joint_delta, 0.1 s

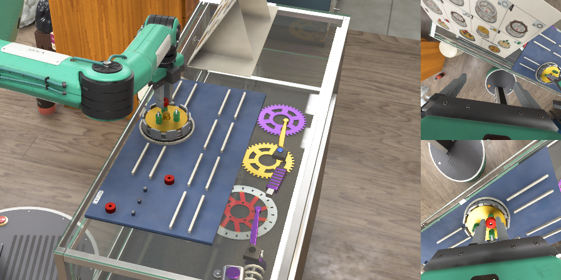R joints 93 27 -103 107 -91 78 118, 524 -62 79, 0 0 -100, 62 79 0, 22. L joints 116 53 -99 103 -72 98 -130, 560 290 305, 0 0 -100, 0 -100 0, 110. Torso joints 741. Base. Camera 625 -1501 1170, 1 76 -65, 100 0 2

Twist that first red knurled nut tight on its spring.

R483498503495485501770478 L491503495508492489502500 T511 B500500500
